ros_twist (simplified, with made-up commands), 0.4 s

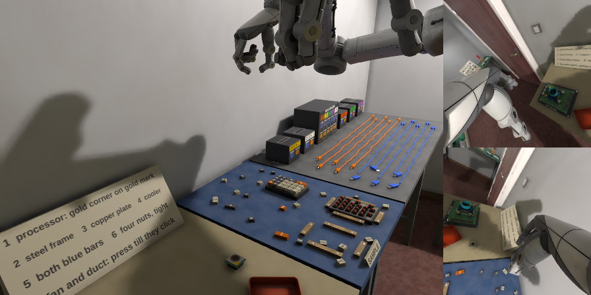R 555 -425 434, 0 0 -100, 100 0 0, 11, tips 17 32 122, 18 70 124, 7 48 80, -11 43 72. L 673 47 521, 0 0 -100, -100 0 0, 104, tips 9 10 133, 25 -112 135, 6 -113 135, -11 -113 131. Base. Camera 874 288 542, -28 -89 -36, -95 32 -4

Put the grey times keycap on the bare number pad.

right_twist: {linear: {x: 0.013, y: 0.016, z: -0.081}, angular: {x: -0.05, y: 0.20, z: 0.42}}
right_gripper: {position: 0.011}
right_thumb: {thumb_x: 0.000, thumb_y: 0.000, thumb_z: 0.000}
right_index: {index_x: 0.000, index_y: 0.000, index_z: 0.000}
right_middle: {middle_x: 0.000, middle_y: 0.000, middle_z: 0.000}
right_ring: {ring_x: 0.000, ring_y: 0.000, ring_z: 0.000}
left_twist: {linear: {x: 0.000, y: 0.000, z: 0.000}, angular: {x: 0.00, y: 0.00, z: 0.00}}
left_gripper: {position: 0.104}
left_thumb: {thumb_x: 0.000, thumb_y: 0.000, thumb_z: 0.000}
left_index: {index_x: 0.000, index_y: 0.000, index_z: 0.000}
left_middle: {middle_x: 0.000, middle_y: 0.000, middle_z: 0.000}
left_ring: {ring_x: 0.000, ring_y: 0.000, ring_z: 0.000}
cmd_vel: {linear: {x: 0.000, y: 0.000}, angular: {z: 0.000}}
